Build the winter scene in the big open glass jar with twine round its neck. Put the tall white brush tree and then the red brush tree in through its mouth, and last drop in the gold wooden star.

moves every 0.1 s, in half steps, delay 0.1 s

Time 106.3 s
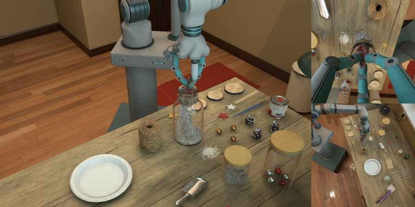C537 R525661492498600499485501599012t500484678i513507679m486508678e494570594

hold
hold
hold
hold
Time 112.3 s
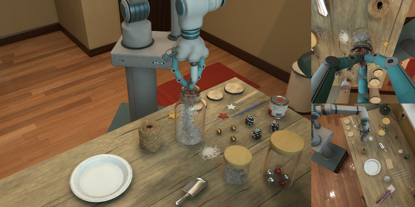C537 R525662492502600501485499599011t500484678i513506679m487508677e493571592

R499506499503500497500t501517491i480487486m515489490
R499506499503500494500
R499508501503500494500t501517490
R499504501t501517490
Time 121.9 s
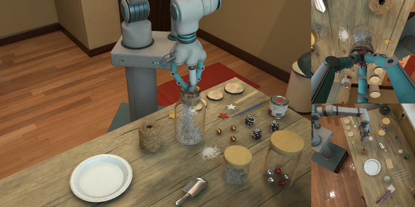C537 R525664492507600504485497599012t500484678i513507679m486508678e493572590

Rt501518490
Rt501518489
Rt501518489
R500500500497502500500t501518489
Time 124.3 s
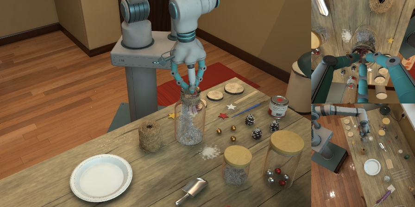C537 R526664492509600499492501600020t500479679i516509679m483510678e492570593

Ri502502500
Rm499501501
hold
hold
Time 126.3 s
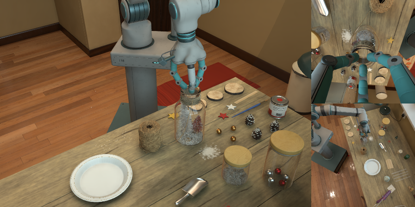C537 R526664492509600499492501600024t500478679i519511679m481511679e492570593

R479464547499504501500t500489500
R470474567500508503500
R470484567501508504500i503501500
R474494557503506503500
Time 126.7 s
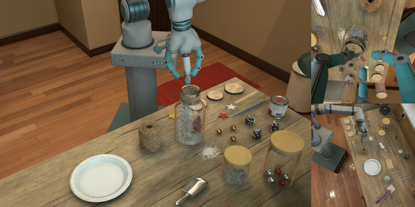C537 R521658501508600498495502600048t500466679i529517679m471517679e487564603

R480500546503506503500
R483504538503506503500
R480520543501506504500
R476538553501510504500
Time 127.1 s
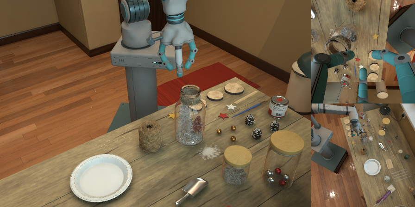C537 R516658513506600499500501600049t500465679i530517679m471517679e482560615

R476564553503512506500
R482586545503514506500
R486598535501514504500
R489602524500510506500
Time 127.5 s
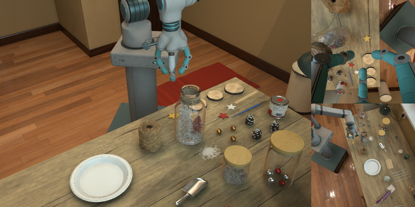C537 R511674524502600500510500599049t500465679i530517679m470517679e481560617

R492604515500506503500
R495604510499504501500
R497598506
R498588504500502500500
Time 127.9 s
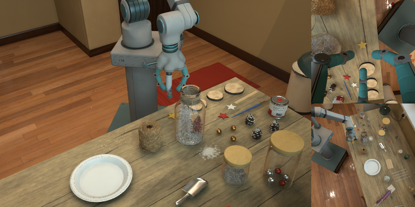C537 R509697527500600500515500599049t500465679i530517679m470517679e486564609

R500566500
R500544500
R500522500
hold
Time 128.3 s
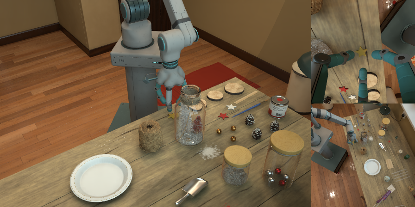C537 R509710527500600501515500599049t500465679i530517679m470517679e489568604

hold
hold
hold
hold
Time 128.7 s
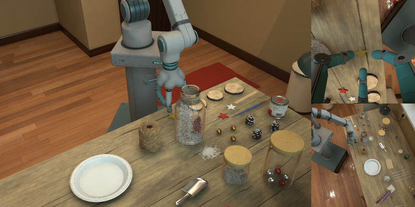C537 R509711527500600500515500599049t500465679i530517679m470517679e489568604

hold
hold
hold
hold
hold
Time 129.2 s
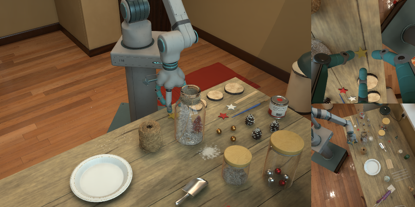C537 R509711527500600500515500599049t500465679i530517679m470517679e489568604

hold
R500502500t500501500i499500500
R501516499
R504532499
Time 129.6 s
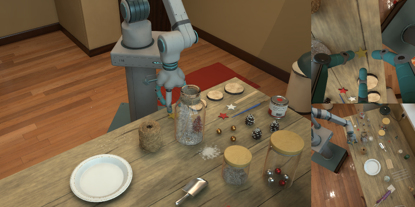C537 R509712527500600500515500599049t500466679i530517679m470517679e489568603

R503542500
R501540499
R501532499
R501522499
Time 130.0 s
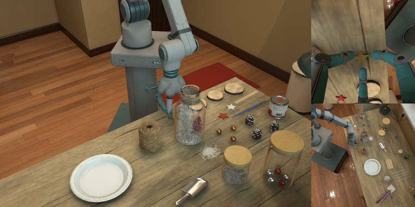C537 R510721527500600500515500599048t500466679i529517679m470517679e492572598

R501512501
hold
hold
Rt500506500i495497500m506497500
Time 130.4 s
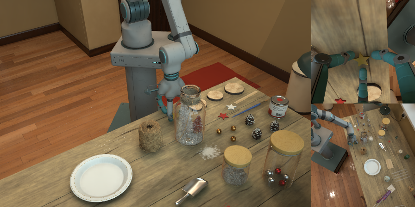C537 R510722527500600500515500599048t500466679i529517679m471517679e492573597

Rt500512500i489494500m511494500
Rt500512500i489494500m511494500
Rt500511500i489494500m510494500
Rt500503499i495497498m505497498
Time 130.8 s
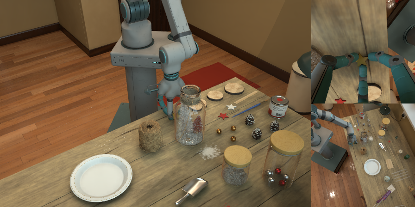C537 R510722527500600500515500599026t500478679i520512679m480512679e492573597

Rt500504498i494496496m507496496
hold
Rt500506498i493496497m508496496
Ri492496497m509496496
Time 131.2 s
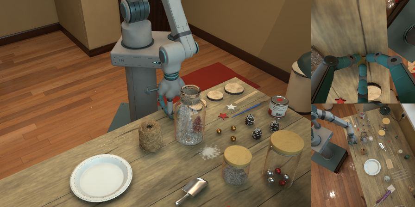C537 R510722527500600500515500599018t500482678i517509678m483509678e492572597

Rt500506498i491495496m510495496
Rt500507497i490495495m511494495
hold
hold
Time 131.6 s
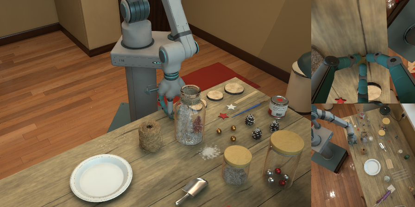C537 R510722527500600500515500599017t500483678i517509678m484509679e492572597

hold
hold
R499492501
R499480501
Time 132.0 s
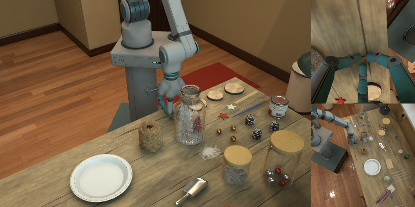C537 R510721527500600500515500599017t500483678i517509678m484509679e492572598

R500462497t500504498i493497497m507496496
R500444500
R500424500
R500410500
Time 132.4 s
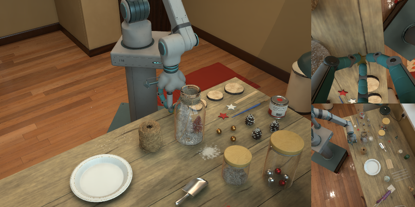C537 R510712527500600500515500599017t500483678i517509679m484509679e490569602

R502400496t500505497i492496495m508496495
R503396494t500506497i491495495m509495495
R505396490i490495494m510495494
R506396486
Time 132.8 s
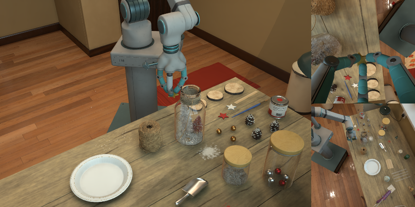C537 R510689526500600499515501599017t500482678i517509679m484509679e484563612

R508398479
R512402472
R518414461
R520430451
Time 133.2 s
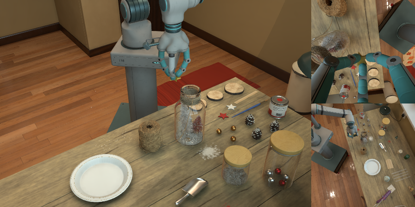C537 R513665520500600499515501599017t500482678i517509678m484509679e482560616

R520456451
R520476454t500505497i491496495m509496495
R517492462t500506497i490495495m510495495
R514498468t500504498i493497496m507497496
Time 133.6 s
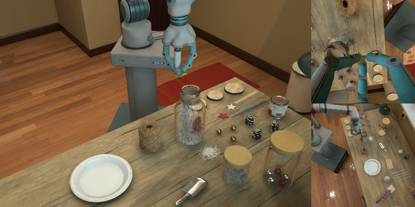C537 R517659510500600500515500599017t500482678i517509678m484509679e486562609

R517502457
R523504443
R524510441
R523516445
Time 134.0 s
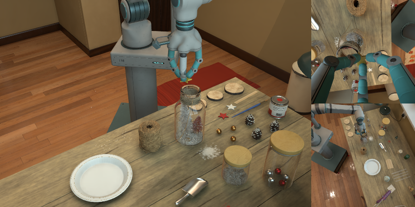C537 R521659500500600501515499599017t500482678i517509678m484509679e489566601

R517520462
R509520480t500506497i491496495m509496495
R503512492t500505498i492497496m508496496
Rt500504498m507497496
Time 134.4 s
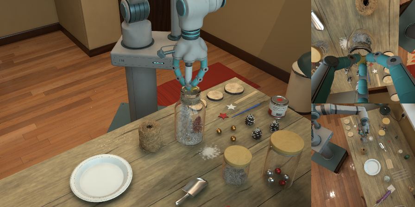C537 R525664493500600501515500599017t500482678i517509678m484509679e494571593

hold
hold
hold
hold
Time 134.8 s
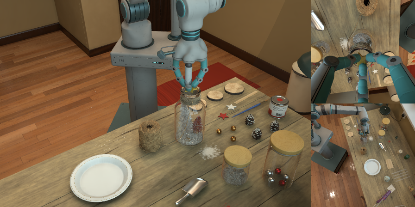C537 R524664493500600500515500599017t500482678i517509678m484509678e494571593

hold
hold
hold
hold
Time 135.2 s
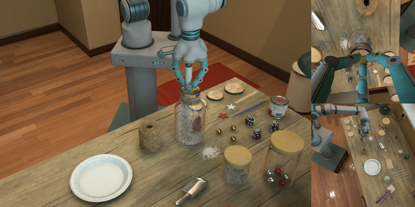C537 R524664493500600500515500599017t500482678i517509678m484509678e493571593

hold
Rt500503498i494497497m506497497
Rt500498499i499500498m501500498
Rt500491501i505504500m494504500
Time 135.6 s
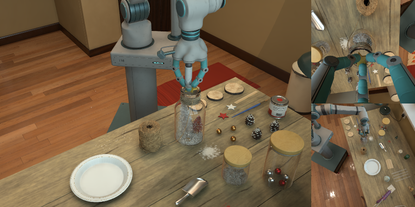C537 R524664493500600500515500599018t500482678i517509678m484509678e493571593

Rt500489501i509506500m491506500
Rt500491501
Ri505503501
Rm498502501
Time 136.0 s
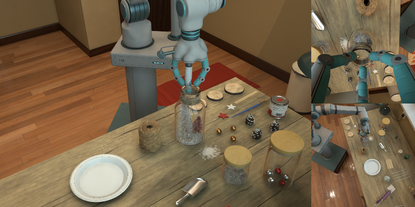C537 R524664493500600500515500599038t500471679i525514678m475514678e493571593

hold
R500496500t500490500i509505500m491505500
R500488500m491505500
R500474500i507505500
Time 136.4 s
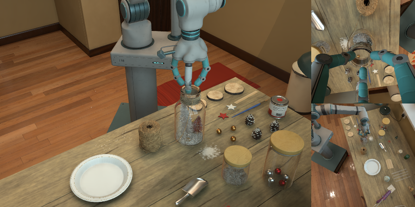C537 R524663493500600500515500599048t500465679i529516679m471517679e493571593

R500460500t500497500
R499446501
R499430501
R500422500
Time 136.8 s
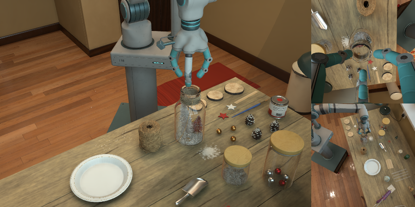C537 R524653493500600500515500599060t500460679i534520679m466520679e493570594

R501428501
R501442501
R500458500
R500474500
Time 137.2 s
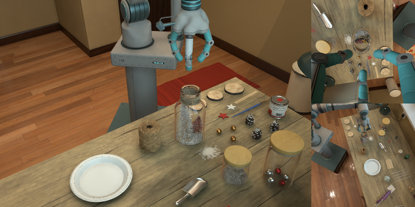C537 R524638493500600500515500599060t500460679i534520679m466520679e492568596

hold
R500498500
hold
hold
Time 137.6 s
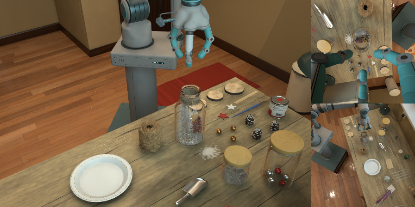C537 R525636493500600500515500599060t500460679i534520679m466520679e492569595

hold
hold
hold
hold
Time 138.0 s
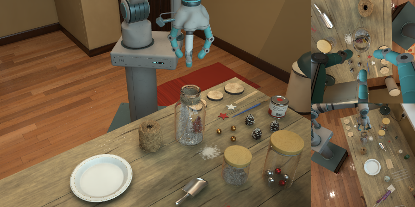C537 R525636493500600500515500599060t500460679i534520679m466520679e492569595

hold
hold
hold
